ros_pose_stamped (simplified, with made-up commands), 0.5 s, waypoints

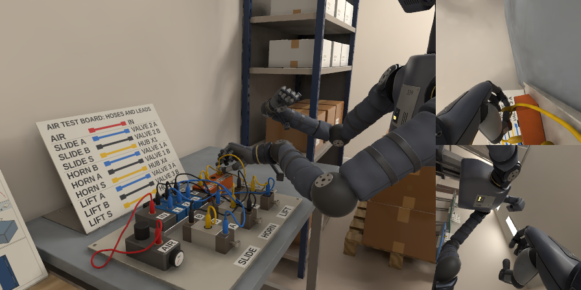R 429 -211 1100, 13 99 -6, -75 14 64, 14, tips 17 27 107, 17 68 107, 7 44 74, -10 40 66, -21 39 60. L 640 -33 906, 81 40 -43, -51 84 -18, 0, tips 11 -36 106, 18 -56 109, 6 -45 63, -10 -44 55, -22 -42 51. Base. Camera 449 938 1251, 18 -95 -25, -98 -19 0
right_pose: {position: {x: 0.4290, y: -0.2113, z: 1.0999}, orientation: {x: -0.264, y: 0.677, z: 0.602, w: 0.330}}
right_gripper: {position: 0.0140}
right_thumb: {thumb_x: 0.0175, thumb_y: 0.0266, thumb_z: 0.1068}
right_index: {index_x: 0.0172, index_y: 0.0675, index_z: 0.1075}
right_middle: {middle_x: 0.0066, middle_y: 0.0435, middle_z: 0.0741}
right_ring: {ring_x: -0.0097, ring_y: 0.0401, ring_z: 0.0659}
right_little: {little_x: -0.0211, little_y: 0.0394, little_z: 0.0595}
left_pose: {position: {x: 0.6404, y: -0.0327, z: 0.9055}, orientation: {x: -0.272, y: 0.801, z: 0.068, w: 0.529}}
left_gripper: {position: 0.0000}
left_thumb: {thumb_x: 0.0112, thumb_y: -0.0364, thumb_z: 0.1057}
left_index: {index_x: 0.0185, index_y: -0.0556, index_z: 0.1089}
left_middle: {middle_x: 0.0065, middle_y: -0.0454, middle_z: 0.0628}
left_ring: {ring_x: -0.0102, ring_y: -0.0437, ring_z: 0.0554}
left_little: {little_x: -0.0220, little_y: -0.0420, little_z: 0.0505}
base: {forward: 0.0000, left: 0.0000, turn_left: 0.000}

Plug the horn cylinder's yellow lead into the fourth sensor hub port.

right_pose: {position: {x: 0.4304, y: -0.2111, z: 1.0998}, orientation: {x: -0.263, y: 0.678, z: 0.602, w: 0.330}}
right_thumb: {thumb_x: 0.0174, thumb_y: 0.0267, thumb_z: 0.1068}
right_index: {index_x: 0.0177, index_y: 0.0680, index_z: 0.1081}
right_middle: {middle_x: 0.0066, middle_y: 0.0435, middle_z: 0.0742}
right_ring: {ring_x: -0.0098, ring_y: 0.0400, ring_z: 0.0656}
right_little: {little_x: -0.0209, little_y: 0.0394, little_z: 0.0596}
left_pose: {position: {x: 0.6409, y: -0.0336, z: 0.9089}, orientation: {x: -0.270, y: 0.803, z: 0.073, w: 0.527}}
left_thumb: {thumb_x: 0.0190, thumb_y: -0.0497, thumb_z: 0.0984}
left_index: {index_x: 0.0215, index_y: -0.0411, index_z: 0.0998}
left_middle: {middle_x: 0.0065, middle_y: -0.0454, middle_z: 0.0618}
left_ring: {ring_x: -0.0103, ring_y: -0.0438, ring_z: 0.0551}
left_little: {little_x: -0.0220, little_y: -0.0420, little_z: 0.0495}
